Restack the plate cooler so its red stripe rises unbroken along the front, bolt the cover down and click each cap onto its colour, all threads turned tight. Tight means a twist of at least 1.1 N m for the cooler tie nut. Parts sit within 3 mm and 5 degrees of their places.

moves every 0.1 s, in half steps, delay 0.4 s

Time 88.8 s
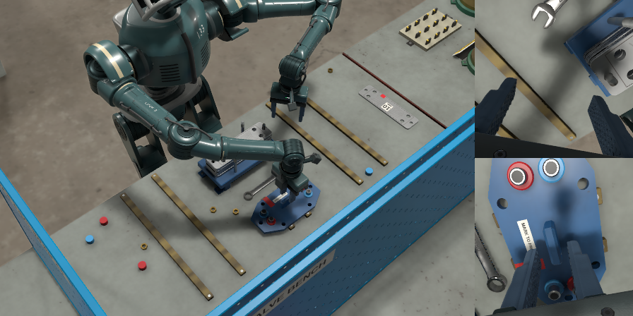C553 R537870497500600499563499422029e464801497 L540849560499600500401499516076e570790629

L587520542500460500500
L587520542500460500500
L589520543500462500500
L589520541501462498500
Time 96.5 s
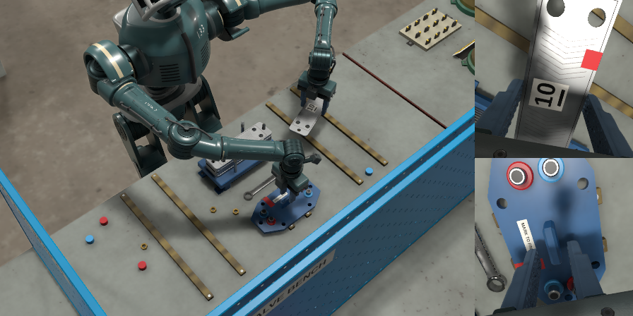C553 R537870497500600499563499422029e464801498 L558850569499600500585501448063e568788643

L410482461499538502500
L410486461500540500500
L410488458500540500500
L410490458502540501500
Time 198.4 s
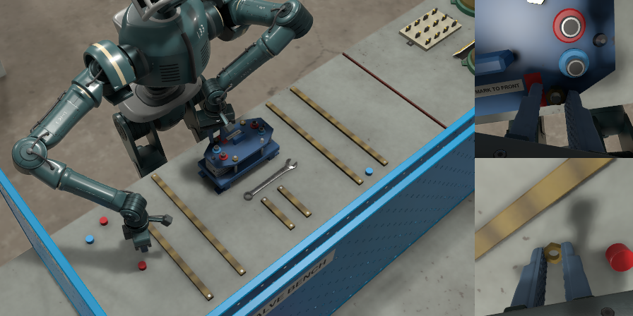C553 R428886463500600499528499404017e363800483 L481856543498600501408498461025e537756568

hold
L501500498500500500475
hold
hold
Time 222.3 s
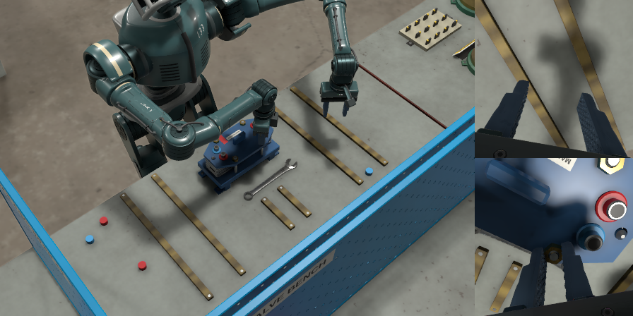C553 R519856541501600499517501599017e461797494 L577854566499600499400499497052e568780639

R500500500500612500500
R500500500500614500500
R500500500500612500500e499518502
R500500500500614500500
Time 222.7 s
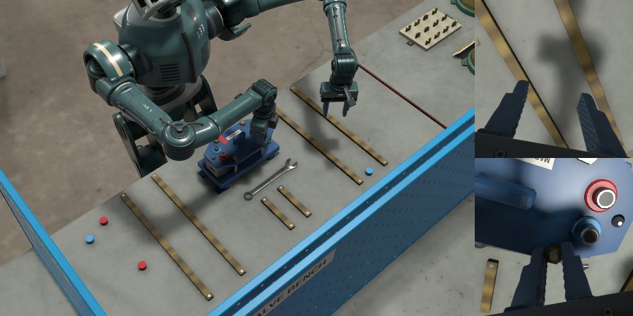C553 R519856541501600499545501589017e461797494 L577854566499600499400499497052e568780639

R500500500501612498500
R500500500500614500500
R500500500500614500500
R500500500501614498500
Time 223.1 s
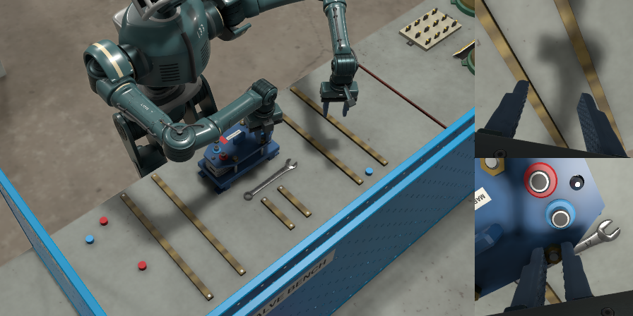C553 R519856541500600499596500530017e461800494 L577854566499600499400499497052e568780639

R500500500501614498500
R500500500500612500500
R500500500500612500500
R500500500501614498500
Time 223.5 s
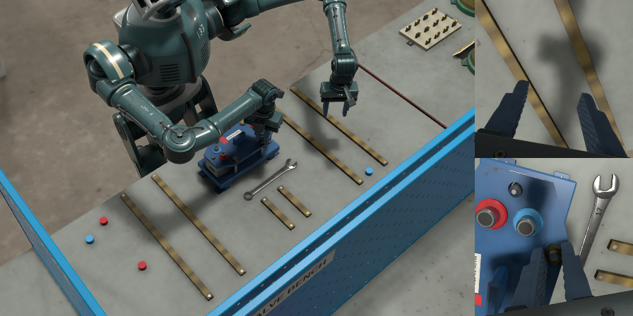C553 R519856541500600499587499451017e461802494 L577854566499600499400499497052e568780639

R500500500501612498500
R500500500500614500500
R500500500500614500500
R500500500500614500500
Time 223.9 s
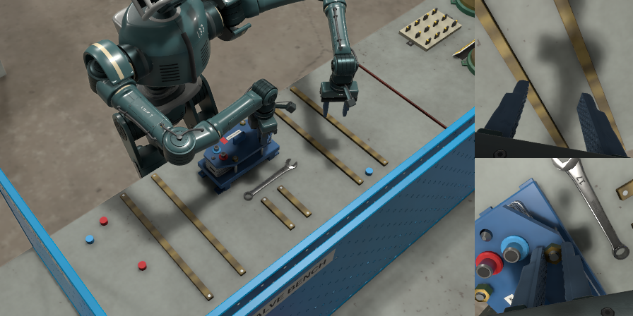C553 R519856541500600499525499403017e460804495 L577854566499600499400499497052e568780639

R500500500500612500500
R500500500500612500500e498524506
R500500500501612498500
R500500500501614498500
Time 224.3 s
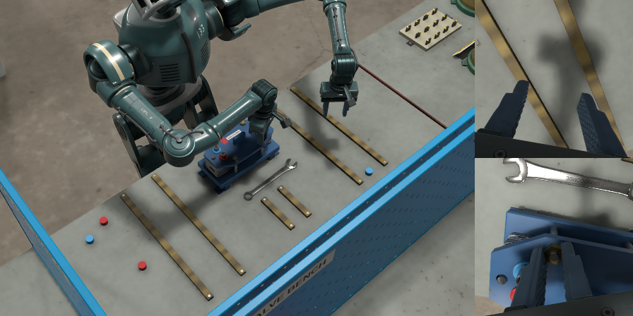C553 R519856541500600499448499415017e460807495 L577854566499600499400499497052e568780639

R500500500501614498500
R500500500501612498500
R500500500501612498500
R500500500501590498500
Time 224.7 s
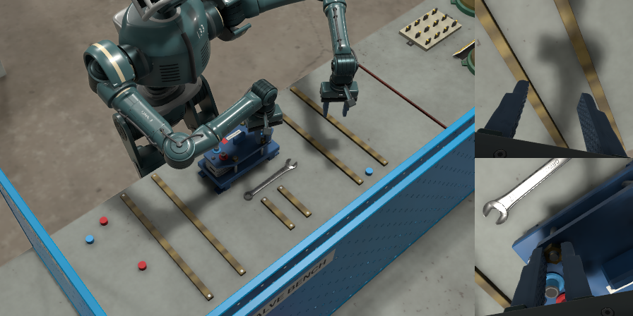C553 R519856541500600499402500478017e460811496 L577854566499600499400499497052e568780639

R500500500500548500500
hold
hold
R500498500500498500510
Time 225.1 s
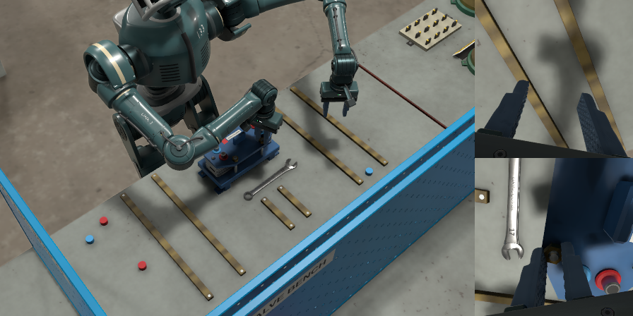C553 R519857541500600499416501555017e459815498 L577854566499600499400499497052e568780639

R500498500500498500508
R500498500500500500500
hold
R500500500500492500500
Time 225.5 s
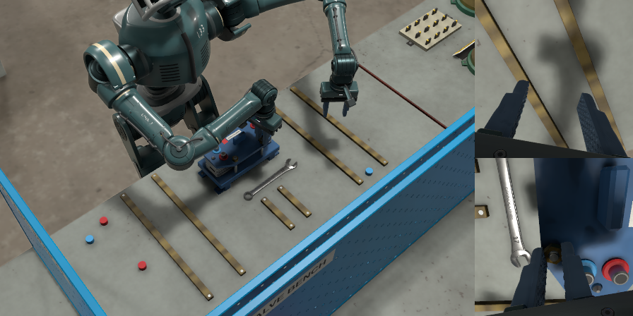C553 R519857541500600499423501564018e459816498 L577854566499600499400499497052e568780639

R500498500500454500500
R500496500500414500500
R500496500500392500500
R500496500500388500500
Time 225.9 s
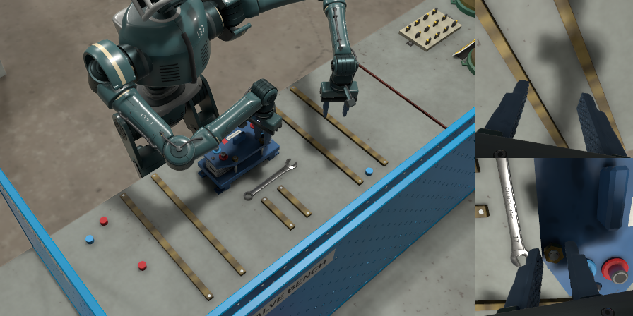C553 R519856541500600499423501564025e459816498 L577854566499600499400499497052e568780639

R500496500500388500500
R500498500500388500500
R500500500500388500500
R500498500500386500500
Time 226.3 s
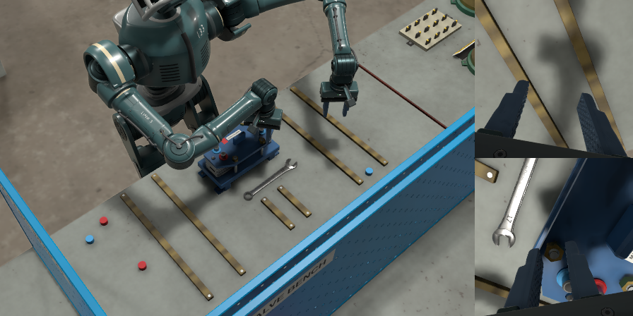C553 R519856541500600499400500509025e460813497 L577854566499600499400499497052e568780639

R500500500498386499500
R500500500498386499500
R499500502500388500500e501492498
R500498500500388500500
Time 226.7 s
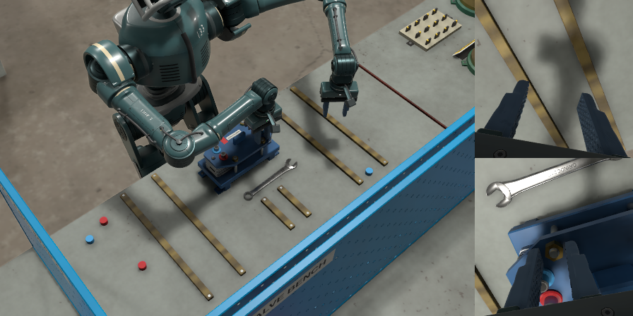C553 R519855541500600499424500435025e460808495 L577854566499600499400499497052e568780639

R500500500500386500500
R500500500500386500500
R500500500499386502500
R500500500500388500500
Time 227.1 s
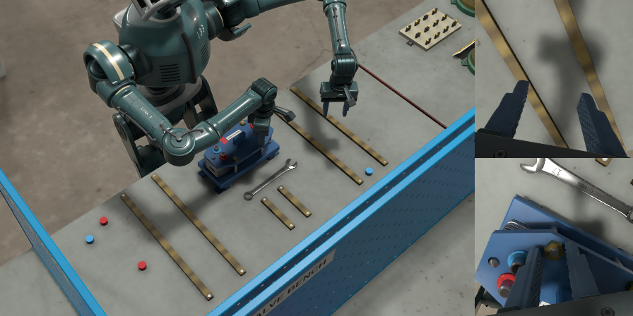C553 R519855541500600499494499400025e460805495 L577854566499600499400499497052e568780639

R500500500500388500500
R500500500500386500500
R500500500500386500500
R500502500500386500500
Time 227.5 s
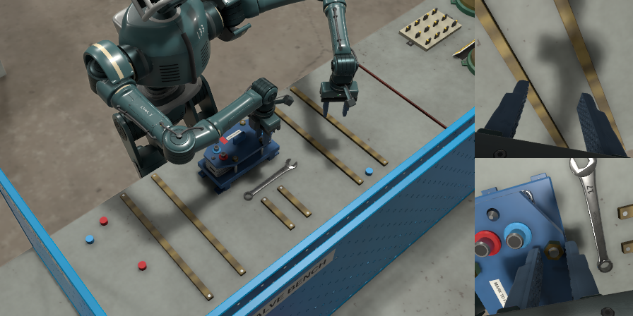C553 R519855541500600499568499427025e460802494 L577854566499600499400499497052e568780639

R500504500500386500500
R500504500500388500500
R500502500500388500500
R500502500500386500500
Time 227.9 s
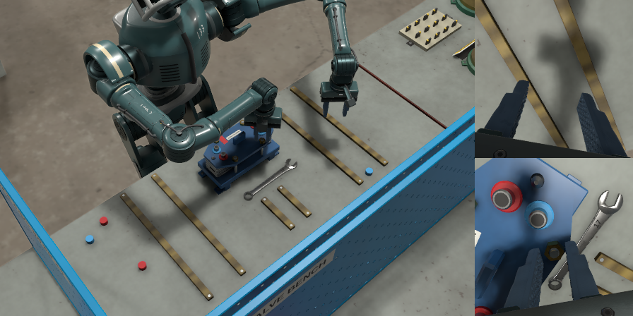C553 R519855541500600499600500499025e461800494 L577854566499600499400499497052e568780639

R500504500500386500500
R500506500500396500500
R500504500500432500500
R500500500500472500500
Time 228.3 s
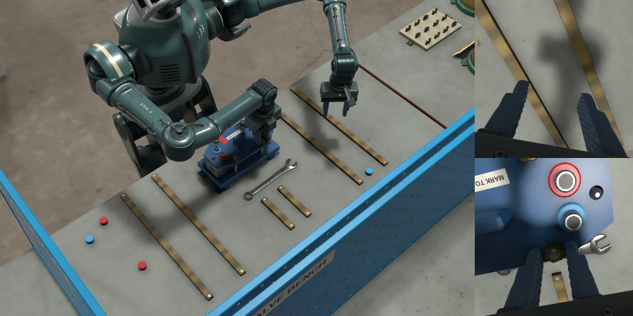C553 R519856541500600499570500571025e461798494 L577854566499600499400499497052e568780639

hold
R500500500500500500475
hold
hold
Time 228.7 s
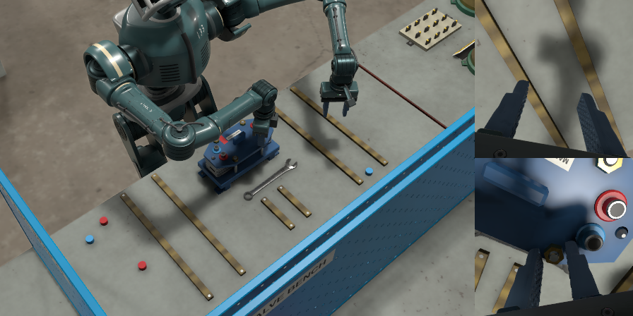C553 R519857541500600500517500598025e461797494 L577854566499600499400499497052e568780639

R500500500
R500500500500508500500
R500500500500546500500
R500500500500586500500e499514502
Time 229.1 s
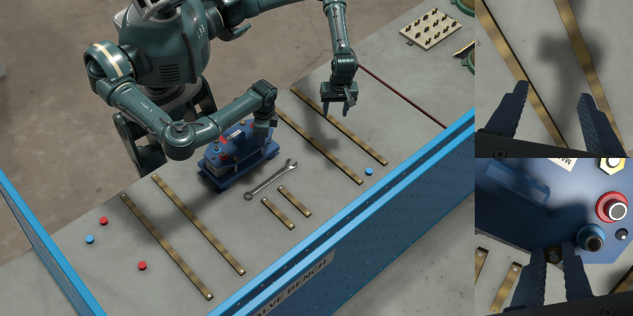C553 R519856541500600500517500599017e461797494 L577854566499600499400499497052e568780639

R500500500500608500500
R500500500500612500500
R500500500500612500500
R500500500500614500500
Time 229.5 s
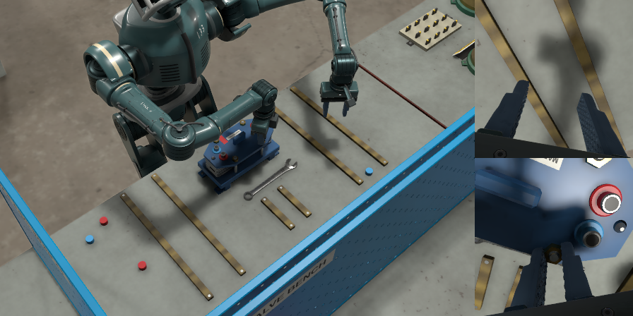C553 R519856541500600499537500593017e461798494 L577854566499600499400499497052e568780639

R500500500500614500500
R500500500500612500500
R500500500500614500500
R500500500500612500500
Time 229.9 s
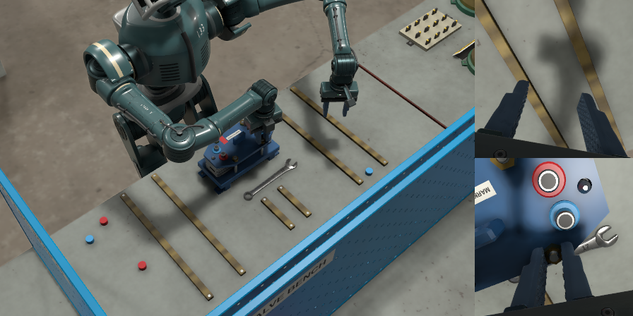C553 R519857541500600499592500539017e461800494 L577854566499600499400499497052e568780639

R500500500500612500500
R500500500500612500500
R498500499500614500500
R498500499500614500500
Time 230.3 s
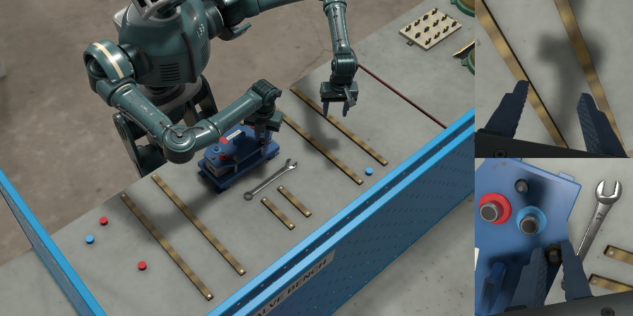C553 R519857541500600499592499460017e461802494 L577854566499600499400499497052e568780639

R500500500500614500500
R499500502500614500500
R499500502500612500500e497522503
R499500502500612500500
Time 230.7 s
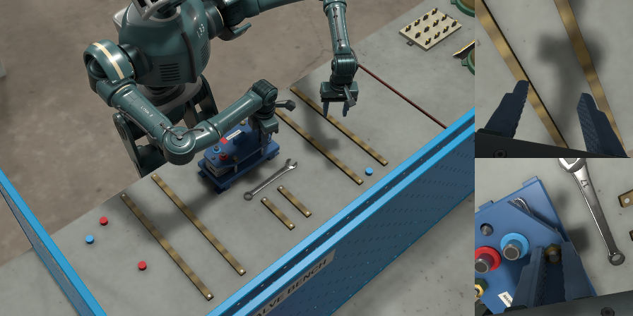C553 R519857541500600499535499406017e460804495 L577854566499600499400499497052e568780639

R499500502500612500500
R499500502500614500500
R499500502500614500500
R499500502500614500500
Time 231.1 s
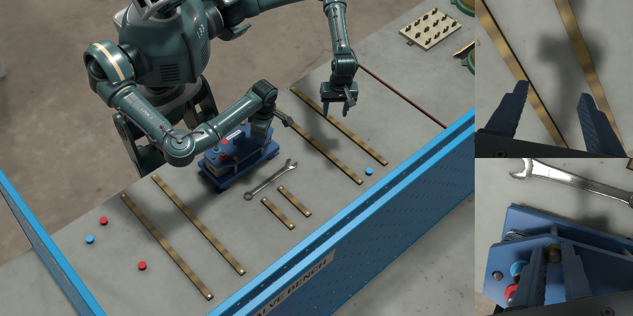C553 R519857541500600499457499410017e460807495 L577854566499600499400499497052e568780639

R499500502501612498500
R499500502501614498500
R500500500500614500500e498528512
R502498501500606500500
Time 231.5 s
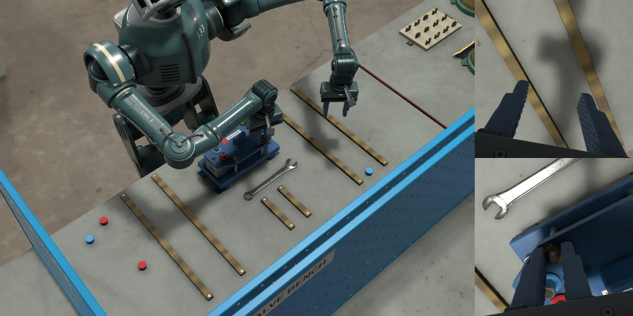C553 R519857541500600499405500469017e460811496 L577854566499600499400499497052e568780639

R502498501500568500500
hold
hold
hold
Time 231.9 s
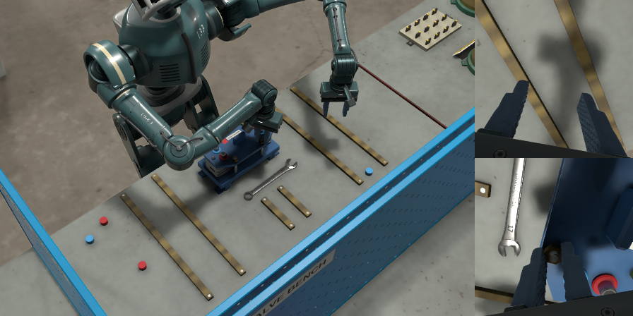C553 R519857541500600499412501547017e459815498 L577854566499600499400499497052e568780639

R502498501501500498510
R502498501501500498508
hold
R498500499
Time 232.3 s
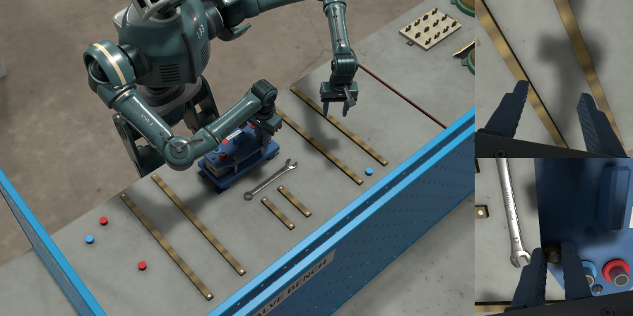C553 R519857541500600499423501564017e459818499 L577854566499600499400499497052e568780639

R498498499499476502500
R500496500499432502500
R500496500500400500500
R498496499500390500500
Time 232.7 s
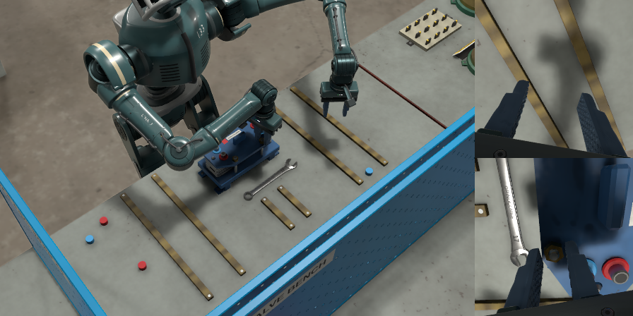C553 R519857541501600499423501564025e459818499 L577854566499600499400499497052e568780639

R498496499500388500500
R500496500500386500500
R500498500500386500500
R500500500500386500500
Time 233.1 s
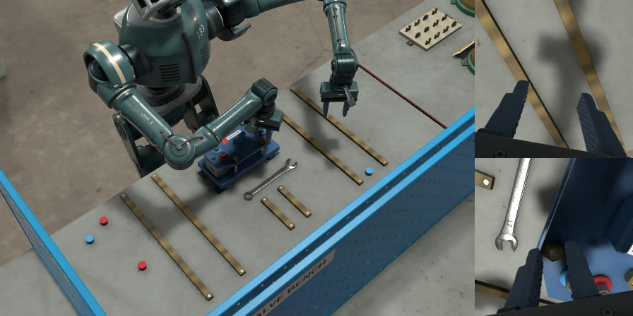C553 R519856541500600499402500519025e459815498 L577854566499600499400499497052e568780639

R500500500498388499500
R500500500500388500500
R500500500500388500500
R500500500500388500500
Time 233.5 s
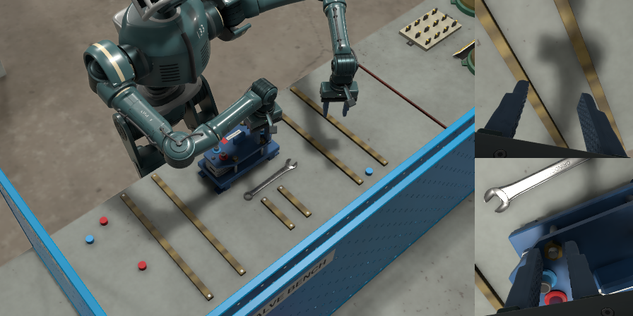C553 R519855541500600499418500442025e460810496 L577854566499600499400499497052e568780639

R500500500500386500500
R500500500500386500500
R500500500500386500500e501492498
R500500500500388500500
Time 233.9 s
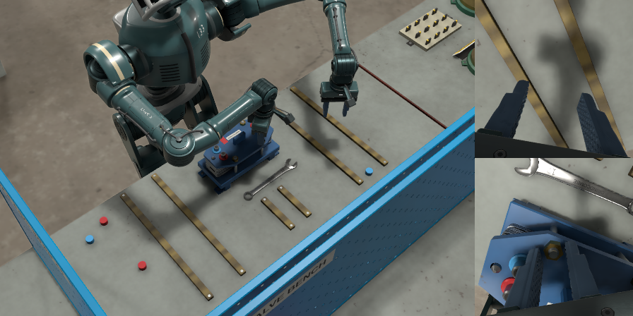C553 R519855541500600499484499401025e460806495 L577854566499600499400499497052e568780639

R500500500500386500500
R500500500500386500500
R500500500500386500500
R500500500500388500500
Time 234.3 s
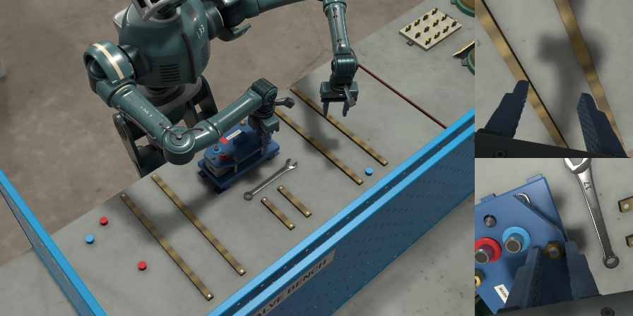C553 R519855541500600499561499421025e460803494 L577854566499600499400499497052e568780639

R500500500500388500500
R500504500500386500500
R500504500500386500500
R500504500500388500500
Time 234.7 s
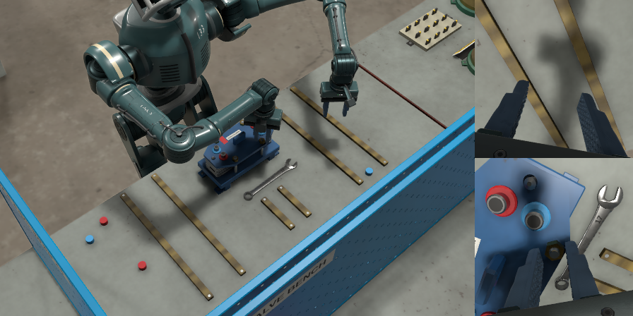C553 R519855541500600499599500489025e461801494 L577854566499600499400499497052e568780639

R500504500500388500500
R500504500500386500500
R500504500500410500500
R500502500500454500500
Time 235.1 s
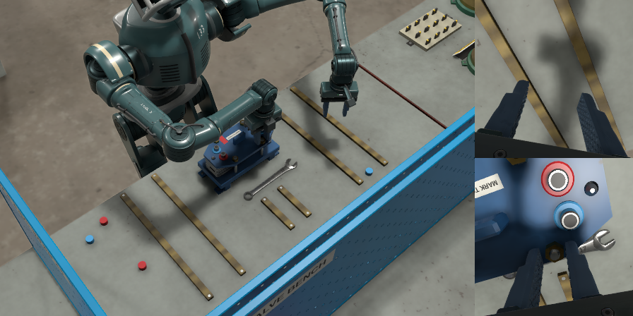C553 R519856541500600499577500564025e461799494 L577854566499600499400499497052e568780639

hold
R500500500500498500500
R500500500500500500475
hold
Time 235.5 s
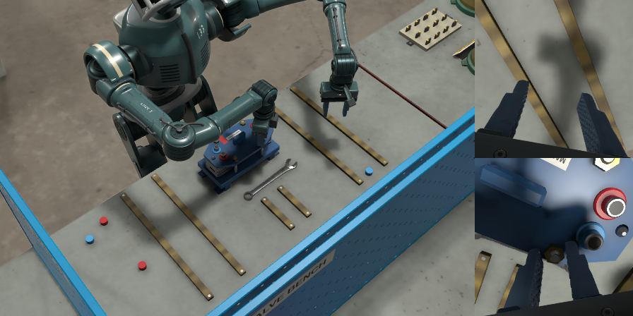C553 R519857541500600499519501598025e461798494 L577854566499600499400499497052e568780639

hold
hold
R500500500500524500500
R500500500500568500500
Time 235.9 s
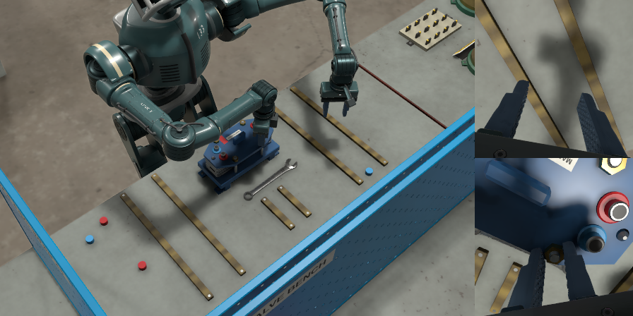C553 R519857541500600499517501599018e461798494 L577854566499600499400499497052e568780639

R500500500500600500500
R500500500500610500500e499514502
R500500500500614500500
R500500500500614500500
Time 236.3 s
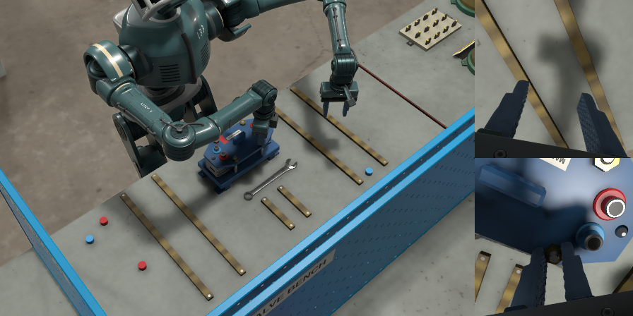C553 R519857541500600499529501596017e461798494 L577854566499600499400499497052e568780639

R500500500500614500500
R498500499500614500500
R498500499500614500500
R498500499500612500500
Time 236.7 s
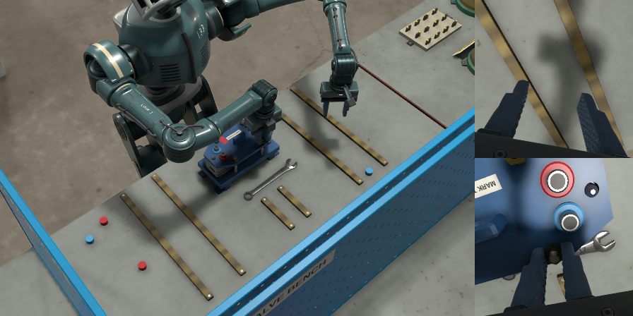C553 R519857541500600499588500547017e461800494 L577854566499600499400499497052e568780639

R498500499500614500500
R498500499500614500500
R498500499500614500500e497516500
R498500499501614498500
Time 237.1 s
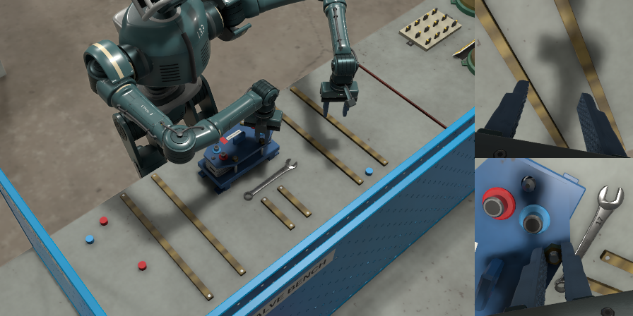C553 R519857541500600499595499469017e461802494 L577854566499600499400499497052e568780639

R498500499501614498500
R498500499500614500500
R497500500500612500500
R497500500500612500500e498522506
